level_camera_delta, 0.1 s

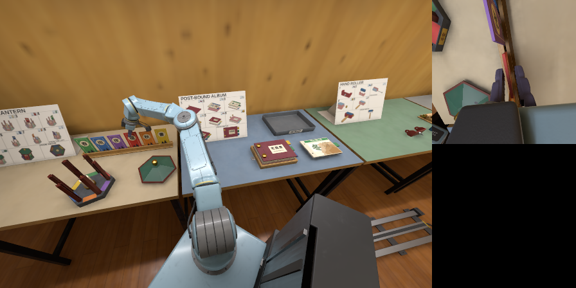R -491 552 651, -42 91 -8, -19 0 98, 18. Camera 680, 0 69 72, 100 0 0

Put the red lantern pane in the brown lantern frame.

R500500500500500500483
